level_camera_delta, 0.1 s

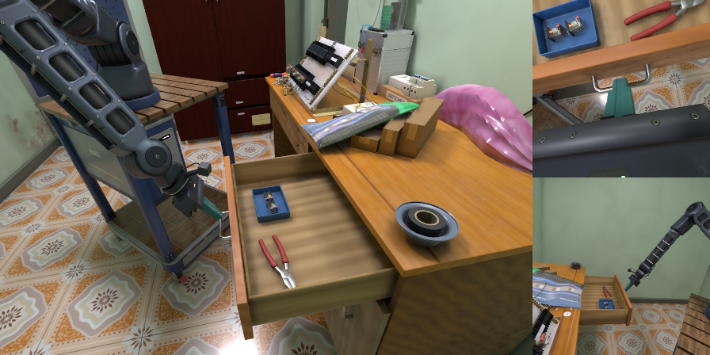R -161 466 521, 52 85 9, 18 0 -98, 0. Camera 562, -4 56 83, 100 6 0

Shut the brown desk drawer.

R519503503500500500503
